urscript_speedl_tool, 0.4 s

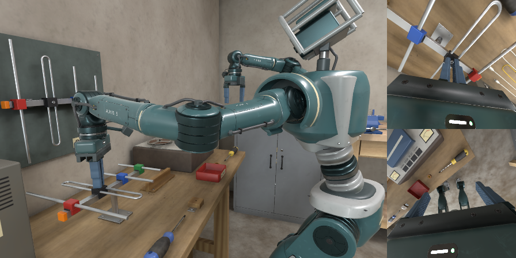R 207 61 1131, 0 100 0, 75 0 67, 110. L -256 239 553, 1 100 -1, 6 -2 -100, 8. Base. Camera 366, 0 18 98, 100 2 0

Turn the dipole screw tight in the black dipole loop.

speedl(in_tool([0.000, 0.000, 0.000, 0.00, 0.00, 0.00]), a=5) # right
rq_move(0) # right
speedl(in_tool([0.000, 0.000, 0.000, 0.00, 0.01, 0.77]), a=5) # left
rq_move(255) # left
set_base([0.000, 0.000, 0.000])
